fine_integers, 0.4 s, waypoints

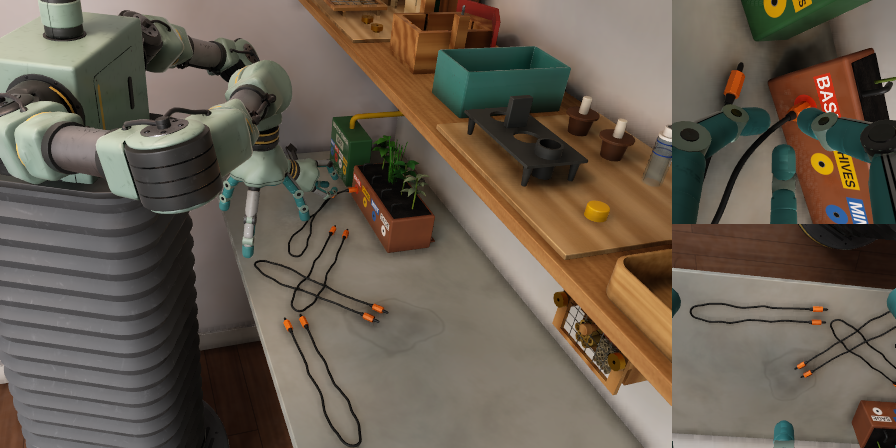R 386 -122 1150, 0 0 -100, 0 100 0, 142, tips 0 -82 147, 71 41 147, -71 41 147. L 446 510 873, 62 61 -49, 33 37 87, 23, tips 0 19 146, 17 -10 146, -17 -10 147. Base. Camera 582 -1015 1765, -6 83 -56, 99 12 7
38591,-12180,115025,10,-31387,1,14210,0,-8181,14668,7070,4080,14674,-7071,4081,14674,44634,50950,87271,8948,22376,12910,2315,0,1934,14635,1681,-1003,14650,-1702,-1013,14663,0,0,0

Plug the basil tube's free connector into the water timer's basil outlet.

38579,-12167,115031,16,-31398,-14,14210,0,-8180,14669,7068,4079,14675,-7068,4079,14675,42473,49398,86106,4444,26681,12857,2297,0,1922,14631,1649,-997,14640,-1694,-1006,14667,12,6,0
